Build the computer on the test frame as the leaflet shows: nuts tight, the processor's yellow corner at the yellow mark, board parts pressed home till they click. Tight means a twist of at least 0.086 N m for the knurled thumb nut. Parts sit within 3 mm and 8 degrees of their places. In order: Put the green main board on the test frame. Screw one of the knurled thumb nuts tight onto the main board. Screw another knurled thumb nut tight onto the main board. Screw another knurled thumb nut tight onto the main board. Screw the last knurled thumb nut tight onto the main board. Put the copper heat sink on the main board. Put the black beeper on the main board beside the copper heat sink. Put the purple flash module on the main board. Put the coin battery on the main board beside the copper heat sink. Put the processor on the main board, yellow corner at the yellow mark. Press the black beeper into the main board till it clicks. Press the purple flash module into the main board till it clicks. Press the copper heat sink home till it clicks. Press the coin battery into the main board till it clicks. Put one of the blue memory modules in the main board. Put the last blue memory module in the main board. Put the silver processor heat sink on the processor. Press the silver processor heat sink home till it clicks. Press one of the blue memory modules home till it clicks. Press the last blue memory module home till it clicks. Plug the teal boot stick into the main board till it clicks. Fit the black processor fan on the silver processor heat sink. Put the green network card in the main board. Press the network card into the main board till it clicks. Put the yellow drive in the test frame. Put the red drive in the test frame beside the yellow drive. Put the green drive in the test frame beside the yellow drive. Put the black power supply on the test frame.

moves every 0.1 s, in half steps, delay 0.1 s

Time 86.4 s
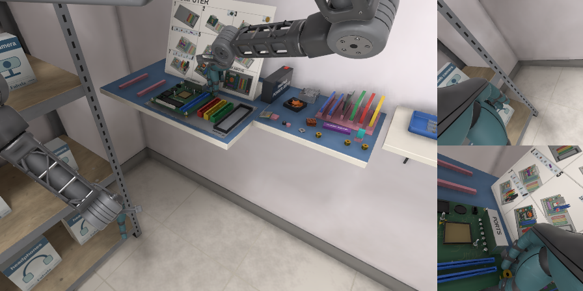C540 R500612462501600500475500597012t516533625i524559625m506559625r490540566e568534378 L427682376500600500534500406096t515512623i521394624m504394625r487393622e387559360

R498502499500576500500t503529488i497487495m499489494r500500497e451548481
R499500502502592501500t505536482i497483493m499485492
R503498505502600501500r500500497
R501496504500600500500t507526489i497487495m499491496e412552506
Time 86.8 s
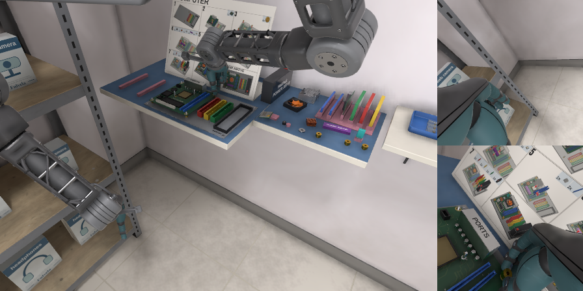C540 R500612461500600500534501594002t511538623i525557624m506553622r490540563e555544374 L427682376500600500534500406096t515512623i521394624m504394625r487393622e387558360

R499496504501588498500t503508498i498496499m500499500r500500501
R501496504501568498500t503496501i499502500m500505502
R501496504501518498500t504494501i499504500m501508502
R499498504501464498500e535484499
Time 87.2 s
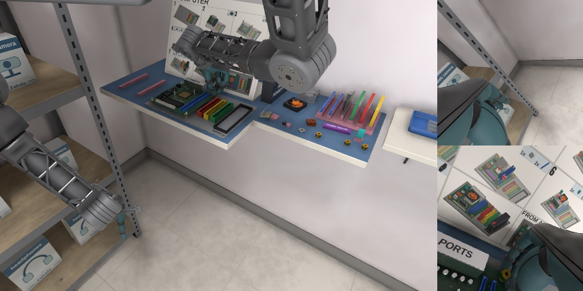C540 R500612461500600500571501571008t509535623i524560625m506557623r490540563e543550376 L427682376500600500534500406096t515512623i521394624m504394625r487393622e387558360

R501498504500426500500
R501500502500408500500m500501500
R499500502500400500500t501501500e589444501
R500500500500400500500t503500501i500497501m500498502r500500503
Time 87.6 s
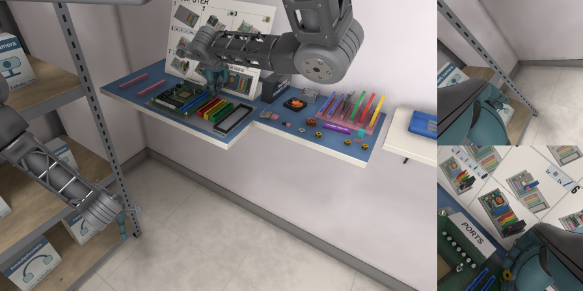C540 R499612461501600500518500598014t512532624i523562625m506560624r490540564e559542375 L427682376500600500534500406096t515512623i521394624m504394625r487393622e387558360

R502498501499412502500t503499501
R500498500499434502500i500496500m500497501r500500502
R500500500499484502500t501506499m500498499
R500502500499536502500t502519494i499492497m499493496r500500498
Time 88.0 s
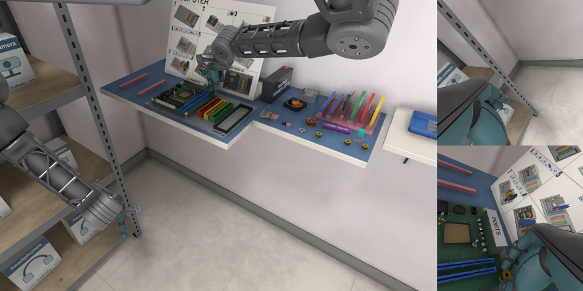C540 R500612462501600500476500597012t515531624i523559625m506558625r490540566e568534377 L427682376500600500534500406096t515512623i521394624m504394625r487393622e387558360

R498502499499574502500t503530488i498487494m499488493r500500497e453546481
R499500502500592500500t503523491i498489495m499492495
R501498504502600499500t505524490i497487495m500491496r500500497
R501498504502600499500t508527488i497485494r500500497e412552506
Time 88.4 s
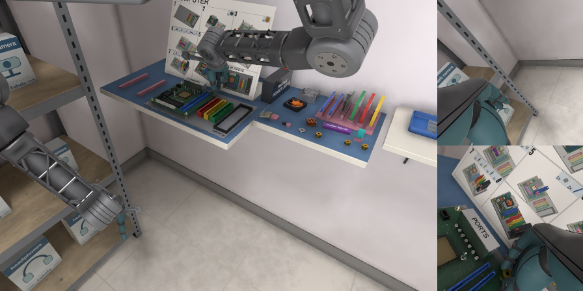C540 R500612461500600499534501594003t511537623i524557625m505552622r490540563e555544374 L427682376500600500534500406096t515512623i521394624m504394625r487393622e387558360

R499498502501590498500t510530486i497483493m500493497
R499498502501572498500t512533483i496482491m499490494r500500497
R499496504501544498500t513529486i495484493m499492496
R503496505t515521491i496487495m500497499r500501497
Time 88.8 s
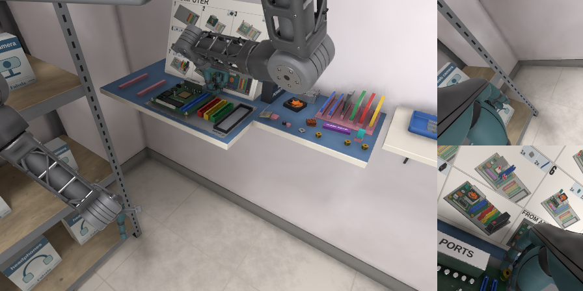C540 R499612461500600500575500566000t506541621i523558625m504549621r490540559e541551376 L427682376499600500534500406096t515512623i521394624m504394625r487393622e387558360

Rt517517493i498488495m501500500r500501497
Rt515513495i498490496
Rt510508498i498493498m500501500
R496500507t503503499i500497499m500499500r500500501
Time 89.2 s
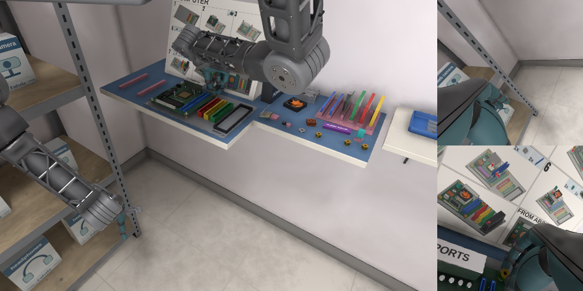C540 R501612461501600500577500564000t510539622i523558625m505551622r490541557e541551376 L427682376500600500534500406096t515512623i521394624m504394625r487393622e387558360

Rt499500500i501501500m500499500
Rt500499499i501503500m500502500
Rt501497500i500505500m500504500
R497490503
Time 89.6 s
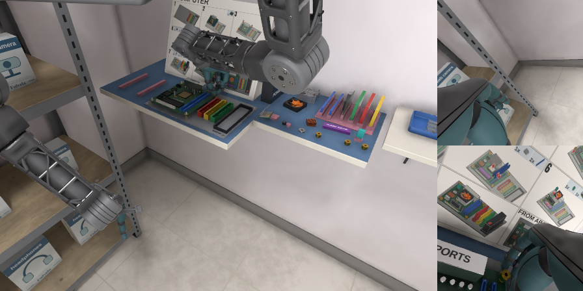C540 R500612461500600500577500564005t507537622i524560625m505552622r490541558e541551376 L427682376500600500534500406096t515512623i521394624m504394625r487393622e387558360

R497478503t502498500i500502500
R499468504m499501500
R500468500t502498500m500503501r500499502
R501480498t503497501m500505502r500499505
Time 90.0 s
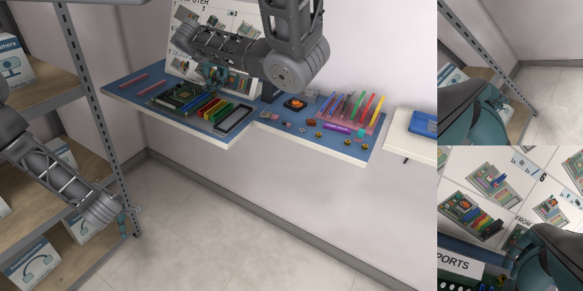C540 R500606462500600500576500565009t509535622i524562625m505555622r490541558e541550377 L427682376500600500534500406096t515512623i521394624m504394625r487393622e387558360

R500492500t504497501m501506502r500499506
Rt504498502m501505502r500500505
Rr500500503
Rt502499501m501502501r500500502e508494508
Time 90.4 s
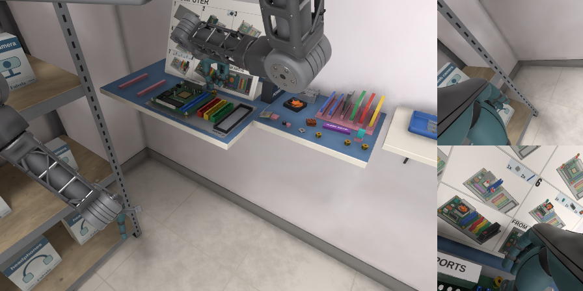C540 R500605462500600500576500565016t514531624i524562625m506561625r490540564e542550377 L427682376500600500534500406096t515512623i521394624m504394625r487393622e387558360

R498500499e522482525
Rr500500501e535470538
Re540462546
Re535460548
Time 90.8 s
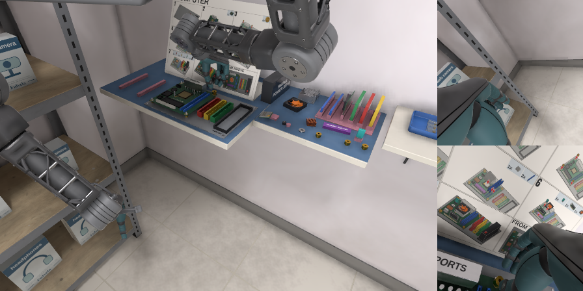C540 R500605462501600500576499565016t515531624i524562625m507562625r490540566e548545384 L427682376500600500534500406096t515512623i521394624m504394625r487393622e387558360

Re531458547
R499500502499500502500e527456548
Re522454549
Re518452548
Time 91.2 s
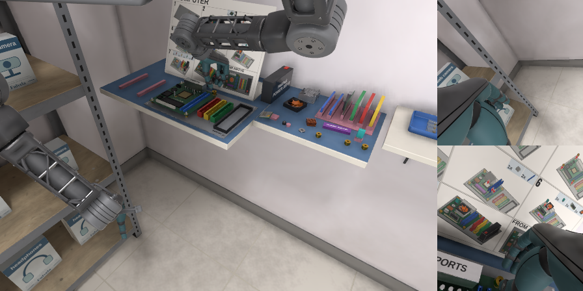C540 R500606462500600500576500565016t515531624i524562625m507562625r490540566e553536394 L427682376500600500534500406096t515512623i521394624m504394625r487393622e387558360

R500498500e514452547
Re508464533
hold
hold
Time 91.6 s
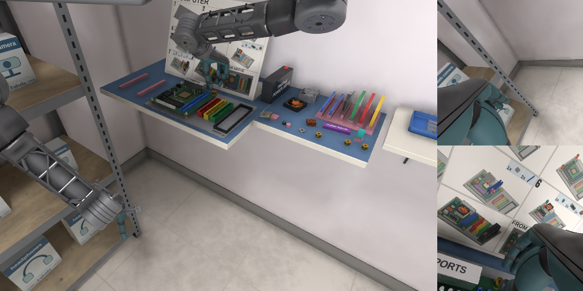C540 R500605462500600500576500565016t515531624i524562625m507562625r490540566e555529400 L427682376500600500534500406096t515512623i521394624m504394625r487393622e387558360

hold
hold
R510500494t500497500i500504500m500504500
R521500483500498500500
R544500468500496500500m500503500
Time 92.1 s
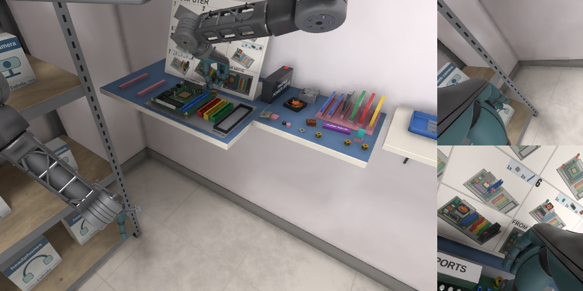C540 R501605461500600500576500565019t515530624i524564625m507564625r490540566e557529399 L427682376500600500534500406096t515512623i521394624m504394625r487393622e387558360

R561500456500494500500
R579500442500492500500e573470449
R587500436500490500500e580460440
R592500433500490500500e578454432
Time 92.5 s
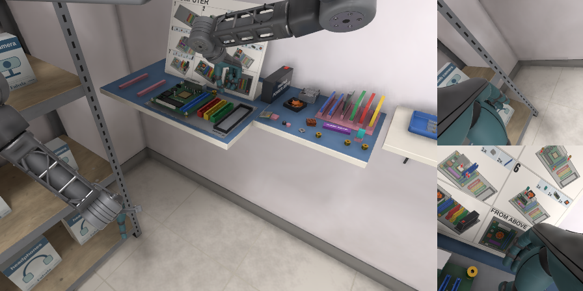C540 R514605451500600500573500568023t515528624i524566625m507566625r490540566e572523388 L427682376500600500534500406096t515512623i521394624m504394625r487393622e387559360

R593500431500492500500e569452425
R593500431500492500500e564446424
R593500431500492500500
R593500431500490500500
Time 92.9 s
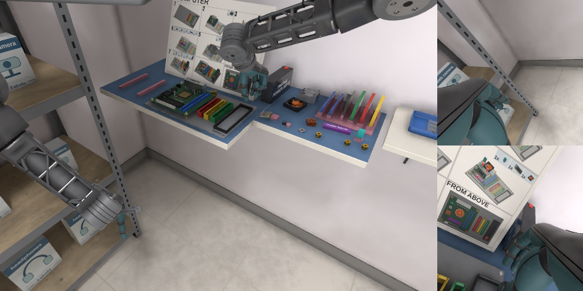C540 R534605437500600500569500573023t515528624i524566625m507566625r490540566e585512372 L427682376500600500534500406096t515512623i521394624m504394625r487393622e387558360

R592500433500490500500
R592502433500492500500
R592500433500492500500
R593500431498490499500
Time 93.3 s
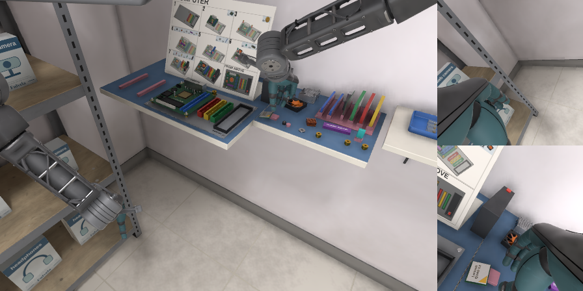C540 R553605422500600500564500577023t515528624i524566625m507566625r490540566e593498356 L427682376500600500534500406096t515512623i521394624m504394625r487393622e387558360

R590500433500490500500
R582508439500492500500
R572516447500494500500
R551518464500496500500
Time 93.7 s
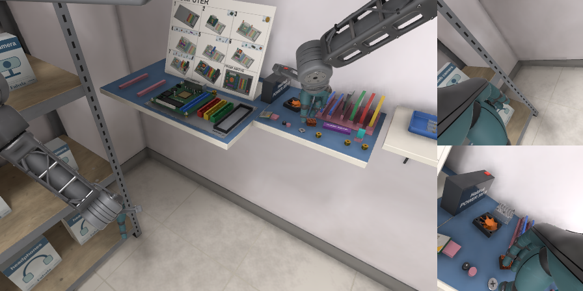C540 R571606409500600500559500581023t515528624i524566625m507566625r490540566e595487345 L427682376500600500534500406096t515512623i521394624m504394625r487393622e387558360

R531518477
R513512491
hold
R500500500
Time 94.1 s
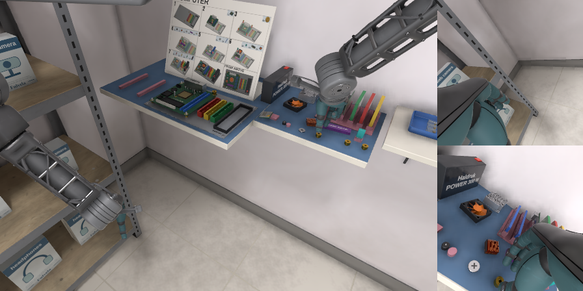C540 R577609405500600500558500582023t515528624i524566625m507566625r490540566e595486344 L427682376500600500534500406096t515512623i521394624m504394625r487393622e387558360

hold
R500502500
R500512500
R498526499
R498532499
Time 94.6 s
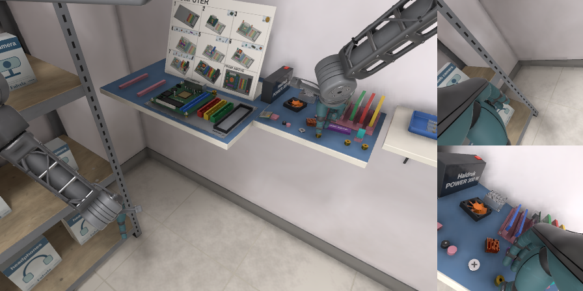C540 R577612405500600500558500582023t515528624i524566625m507566625r490540566e594488345 L427682376500600500534500406096t515512623i521394624m504394625r487393622e387558360

R498528499
R500516500
hold
hold
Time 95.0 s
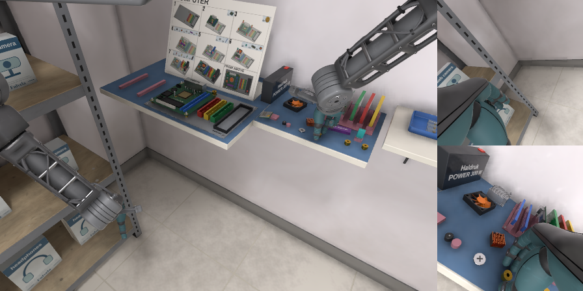C540 R576616404500600500558500582023t515528624i524566625m507566625r490540566e594491347 L427682376500600500534500406096t515512623i521394624m504394625r487393622e387558360

R500500500t500505500i500496500m500495500
hold
Rt500505500i499496500m500495500
Rt500504500i499496500m500495500
Rt500504500i500496500m500495500
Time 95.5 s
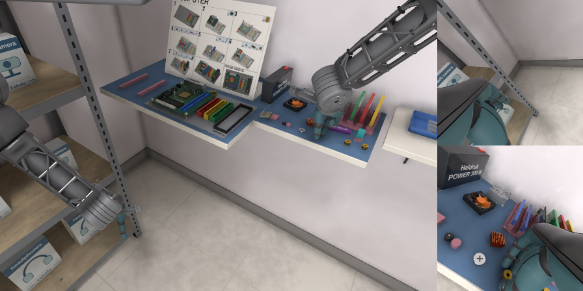C540 R576616404500600500558500582014t515533624i524562625m507561625r490540566e594491347 L427682376500600500534500406096t515512623i521394624m504394625r487393622e387558360

Rt500504500i500496500
Rt500501500i500501500m500499500
Rt501508497i499498499m499497498r500500499
Rt501514495i499495498m499494497r500500497
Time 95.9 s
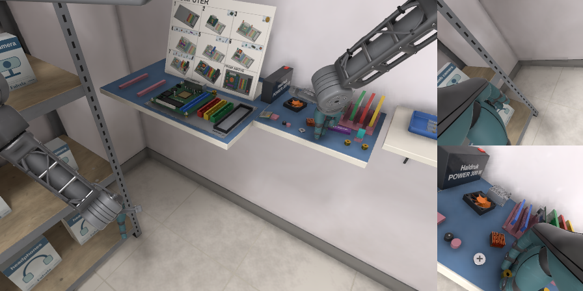C540 R576616404500600500558500582010t515534625i524560625m507558626r490540566e594491347 L427682376500600500534500406096t515512623i521394624m504394625r487393622e387558360

Rt501517493i499492497m499492496
Rt501514494r500500497
Rt500509497i499494498m500494497r500500497
R500498500
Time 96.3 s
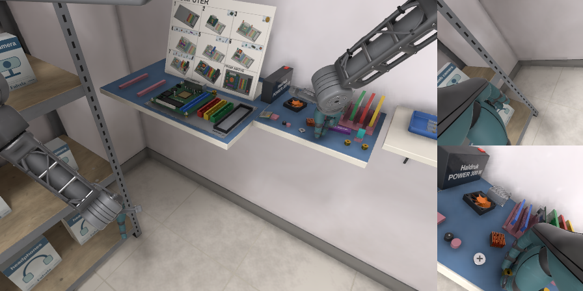C540 R576616404500600500558500582006t516537623i524559625m506558625r490540562e594491347 L427682376500600500534500406096t515512623i521394624m504394625r487393622e387558360

R500490500r500500497
R500478500i499495499m500495498r500501497
R500470500
R500468500
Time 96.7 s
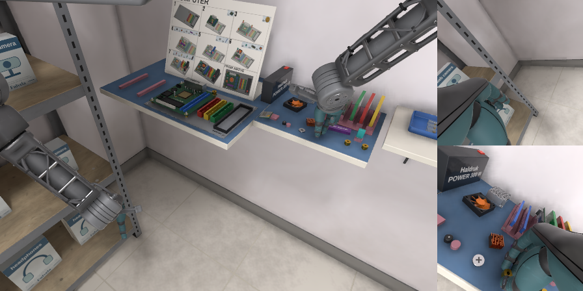C540 R576613404500600500558500582007t516536624i524559625m506557625r490541559e594488345 L427682376500600500534500406096t515512623i521394624m504394625r487393622e387558360

R500478500t499510497r500501498
hold
hold
hold
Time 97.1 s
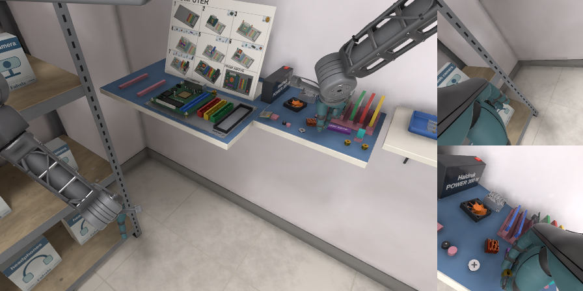C540 R576609404500600500558500582007t515536624i524559625m506558625r490542557e595486344 L427682376500600500534500406096t515512623i521394624m504394625r487393622e387558360

R492494508500498500500
R479484517500494500500
R456470532500490500500
R439458544500488500500
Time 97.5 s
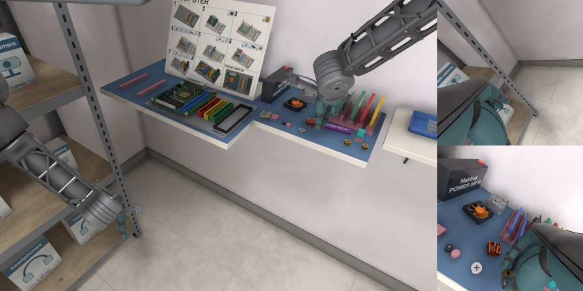C540 R573607407500600500555500583007t515536624i524559625m506558625r490542556e595486344 L427682376500600500534500406096t515512623i521394624m504394625r487393622e387558360

R419452557500484500500
R410452565500480500500
R406464568500480500500
R406476568500480500500e492546556
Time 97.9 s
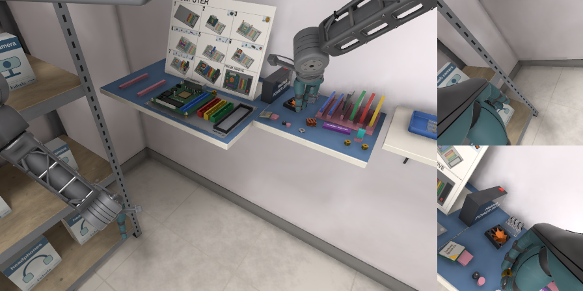C540 R557597419500600500545500589007t515536624i524559625m506558625r490542556e594491349 L427682376500600500534500406096t515512623i521394624m504394625r487393622e387558360

R404490568500480500500e488550569
R404496568500480500500
R406500566500480500500
R406500568500480500500
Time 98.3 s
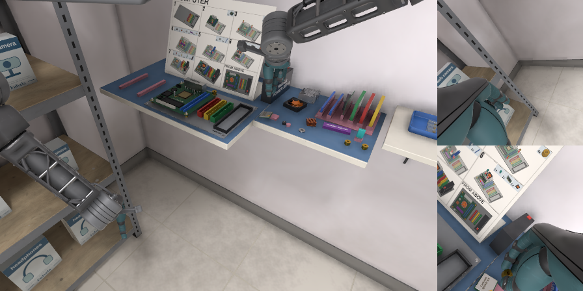C540 R537595433500600500532500595007t515536624i524559625m506558625r490542556e591502364 L427682376500600500534500406096t515512623i521394624m504394625r487393622e387558360

R406500568500480500500e464548582
R406500568502482501500e460544582
R406500568502482501500e454540579
R404500566500480500500e449536577
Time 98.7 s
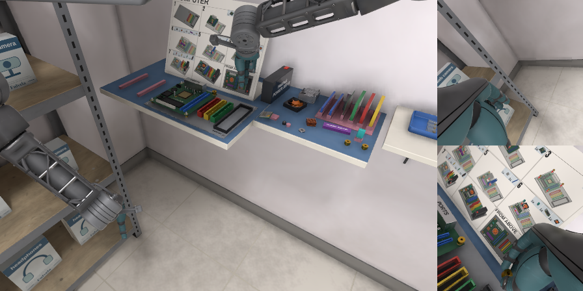C540 R517595447500600500518500598007t515536624i524559625m506558625r490542556e583511381 L427682376500600500534500406096t515512623i521394624m504394625r487393622e387559360

R406500568499480502500e445530576
R406500568499480502500e439526573
R406498568500480500500e436522572
R406498568502480501500t501511496i499494497m500494497r500501499e430518570
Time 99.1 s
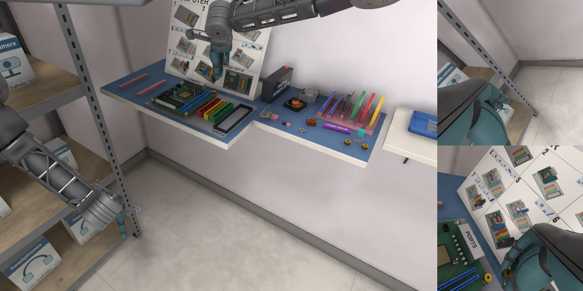C540 R497595461500600499503501600007t515536624i524559625m506558625r490542556e570517397 L427682376500600500534500406096t515512623i521394624m504394625r487393622e387558360

R406500568502480501500t500509497i499495498m500495498e427514566
R407502564500480500500t500510497m500494498e424510561
R414510558500482500500t501512496i498494498m500494497e424510552
R427524551500486500500t501514496m500493497e429512541
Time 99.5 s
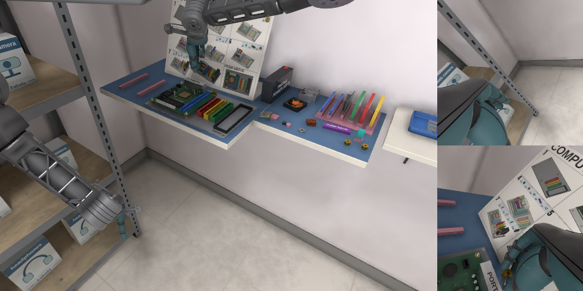C540 R478596476500600500489500599007t515536624i524558625m506558625r490543555e555519410 L427682376500600500534500406096t515512623i521394624m504394625r487393622e387558360

R449542536502490501500t501515495i498493498m499492497
R469554523502494501500
R487550509
R496534501
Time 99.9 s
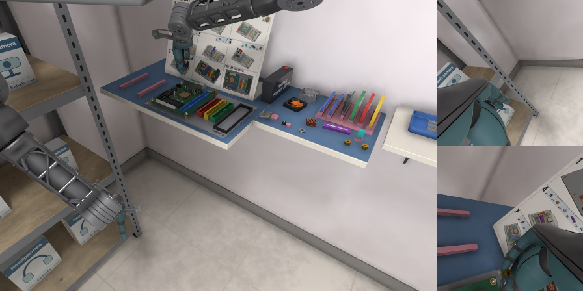C540 R468605483501600500483500598006t515537624i523559625m506557625r490543555e544524413 L427682376500600500534500406096t515512623i521394624m504394625r487393622e387558360

R502516501t500512496i499493498m500494497
R502506501t500509497i500495498m501495497
hold
hold
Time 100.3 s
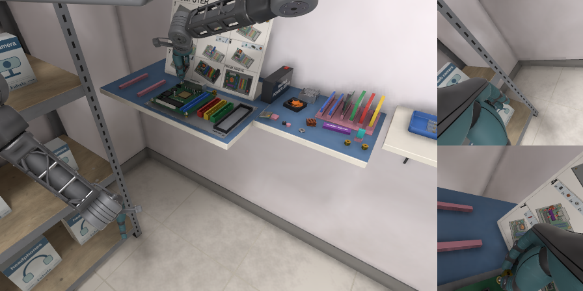C540 R468608483500600500483500598007t515536624i523559625m506557625r490543555e543525412 L427682376500600500534500406096t515512623i521394624m504394625r487393622e387558360

R499504496
R500510494
R499514496
R501516498502500501500
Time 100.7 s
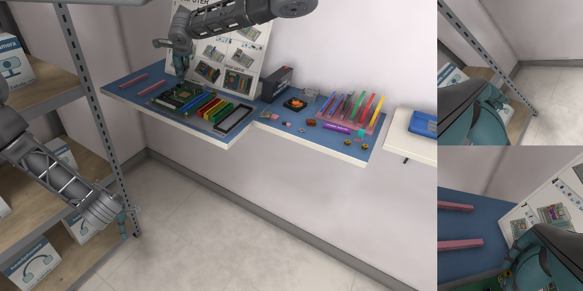C540 R468609482500600500483500598007t515536624i524558625m507558625r490543555e543526412 L427682376500600500534500406096t515512623i521394624m504394625r487393622e387558360

hold
R502506501t500511496
Rt500513495i499495498m499495498
Rt501515495m499494498
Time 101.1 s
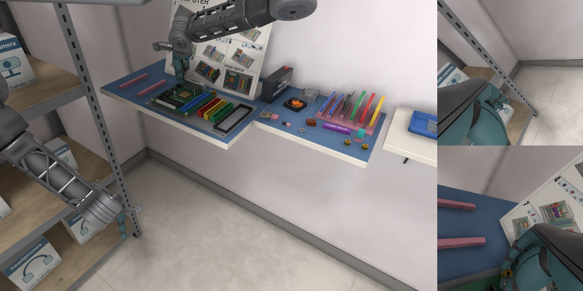C540 R468610482500600501483499598007t515535624i524558624m507557624r490543555e543526411 L427682376500600500534500406096t515512623i521394624m504394625r487393622e387558360

R502504499498504499500t501516495i498494498
R500504500498524499500e484508500
R498504501498548499500
R498504501498570499500
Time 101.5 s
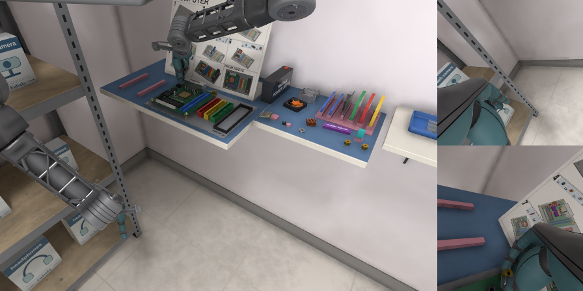C540 R468610482500600501493499600006t515536624i523558624m506557625r490543555e539528411 L427682376500600500534500406096t515512623i521394624m504394625r487393622e387558360

R498504499498584499500e430530498
R501504498500590500500
R500504500500592500500
R500506500498592499500e400510505
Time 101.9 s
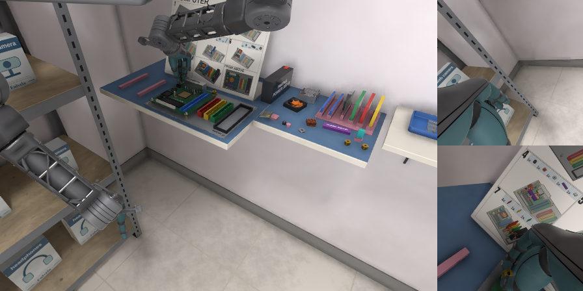C540 R467610483499600500549500587006t515537624i523558625m506557625r490543555e524534411 L427682376500600500534500406096t515512623i521394624m504394625r487393622e387558360

R501506498499590498500e398488517
R501504498499580498500
R501504496501564498500e421474516
R501502496500538500500
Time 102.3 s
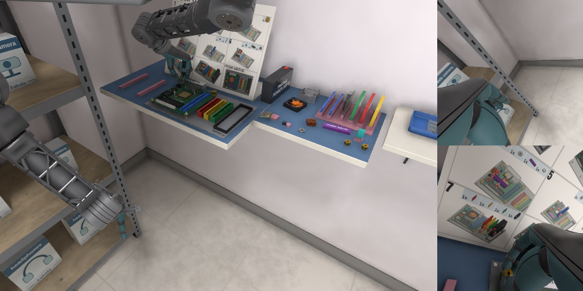C540 R467610483499600500590501544006t515537624i523558625m506557625r490543555e506530414 L427682376500600500534500406096t515512623i521394624m504394625r487393622e387558360

R502498499
R502498499498504499500
R502496501m500492497
Rt500509497i500495498m500495497
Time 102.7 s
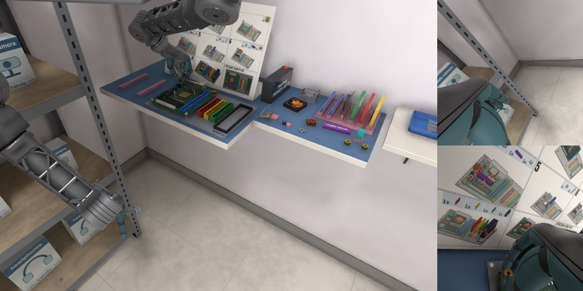C540 R467610483500600500594500534006t515537624i523559625m506558625r490543555e504529415 L427682376500600500534500406096t515512623i521394624m504394625r487393622e387558360

R500498500
hold
Ri499496499
hold
